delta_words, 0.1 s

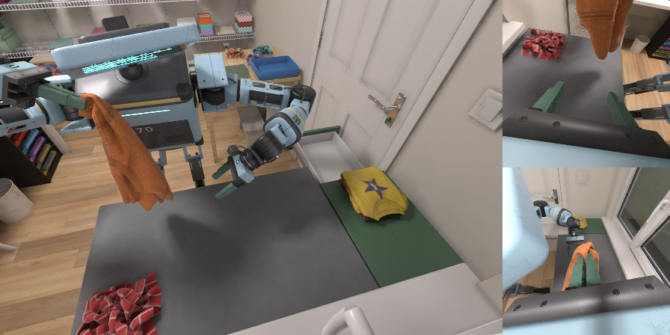R -343 251 417, 87 48 6, 22 -29 -93, 4. L -106 587 476, -76 61 -24, -24 8 97, 80. Base. Camera 1553, 0 73 69, 100 0 0

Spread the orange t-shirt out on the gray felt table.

R right 8 up 25 away 1 ccw 1 tipright 3 close 4 L right 2 up 3 away 1 tipnear 1 cw 1 tipleft 2 B500500500
